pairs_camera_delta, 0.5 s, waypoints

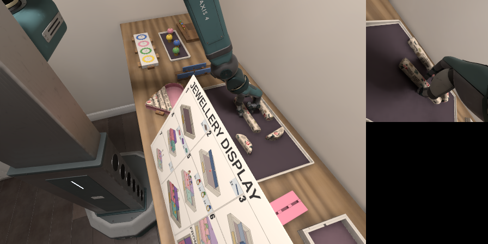R 237 -39 655, 8 75 66, 96 -24 15, 15, tips 15 26 125, 16 68 126, 6 44 74. Base. Camera 1396, -2 -60 -80

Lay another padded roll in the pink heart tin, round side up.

position x=+0 y=+0 z=+0 rotation rx=+0.1 ry=+0.0 rz=+0.0 grip=-15 thumb thumb_x=+0 thumb_y=+12 thumb_z=-2 index index_x=+1 index_y=-14 index_z=-2 middle middle_x=+0 middle_y=+0 middle_z=-2 | base forward=+0 left=+0 turn_left=+0.0
